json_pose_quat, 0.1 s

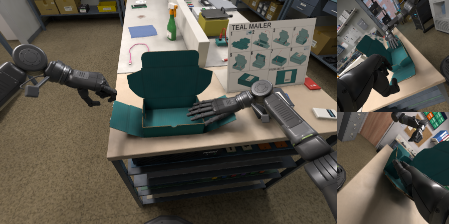R 488 -174 -2, 2 33 -94, -10 94 33, 29, tips 56 104 74, 27 142 98, 4 153 102, -17 145 97, -41 123 84. L 464 215 139, 4 -20 -98, -16 97 -21, 15, tips 18 -26 106, 17 -68 108, 6 -44 74, -10 -40 66, -21 -39 59. Base. Head 0 48. Camera 74 0 542, 66 0 -75, 0 -100 0
{"right": {"position": [0.488, -0.174, -0.002], "rotation": [0.017, -0.049, 0.984, 0.168], "gripper": 0.029, "thumb": [0.056, 0.104, 0.074], "index": [0.027, 0.142, 0.098], "middle": [0.004, 0.153, 0.102], "ring": [-0.017, 0.145, 0.097], "little": [-0.041, 0.123, 0.084]}, "left": {"position": [0.464, 0.215, 0.139], "rotation": [0.010, -0.080, 0.991, -0.104], "gripper": 0.015, "thumb": [0.018, -0.026, 0.106], "index": [0.017, -0.068, 0.108], "middle": [0.006, -0.044, 0.074], "ring": [-0.010, -0.040, 0.066], "little": [-0.021, -0.039, 0.059]}, "base": [0.000, 0.000, 0.000], "head": [0.000, 0.839]}

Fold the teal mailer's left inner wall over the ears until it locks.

{"right": {"position": [0.486, -0.174, -0.017], "rotation": [-0.004, -0.041, 0.989, 0.140], "gripper": 0.014, "thumb": [0.052, 0.106, 0.074], "index": [0.030, 0.138, 0.103], "little": [-0.044, 0.114, 0.092]}, "left": {"position": [0.465, 0.215, 0.139], "gripper": 0.017, "thumb": [0.018, -0.023, 0.111], "index": [0.016, -0.072, 0.114], "middle": [0.006, -0.044, 0.079], "ring": [-0.010, -0.039, 0.068]}}
